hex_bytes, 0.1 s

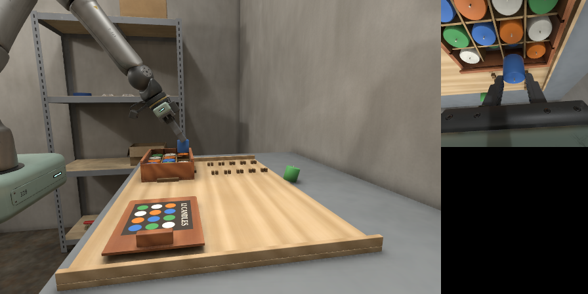R -127 94 765, 52 85 9, -17 0 99, 37. Base. Camera 1013, 0 16 99, 100 1 0

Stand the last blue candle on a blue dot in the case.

85E804890800800800C18800800800
